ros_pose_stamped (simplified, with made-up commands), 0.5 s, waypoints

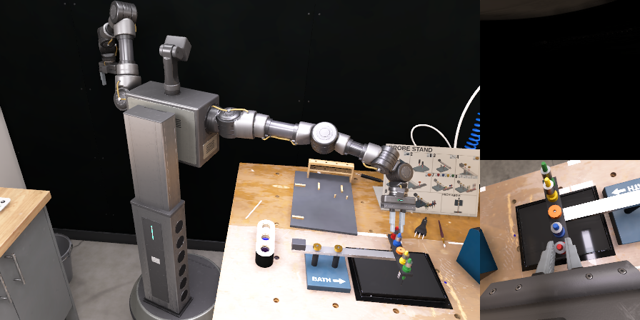R 30 -968 155, -54 -20 -82, -35 94 0, 19. L 308 575 344, 0 0 -100, 0 -100 0, 110. Base. Camera -1202 -901 1083, 78 36 -51, 44 -90 2
right_pose: {position: {x: 0.0301, y: -0.9679, z: 0.1551}, orientation: {x: 0.171, y: -0.938, z: 0.054, w: 0.297}}
right_gripper: {position: 0.0193}
left_pose: {position: {x: 0.3080, y: 0.5754, z: 0.3444}, orientation: {x: -1.000, y: 0.000, z: -0.002, w: 0.001}}
left_gripper: {position: 0.1100}
base: {forward: 0.0000, left: 0.0000, turn_left: 0.000}

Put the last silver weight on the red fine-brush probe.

right_pose: {position: {x: 0.0307, y: -0.9676, z: 0.1556}, orientation: {x: 0.172, y: -0.938, z: 0.052, w: 0.296}}
right_gripper: {position: 0.0323}
left_pose: {position: {x: 0.3084, y: 0.5757, z: 0.3440}, orientation: {x: -1.000, y: 0.000, z: 0.000, w: 0.000}}
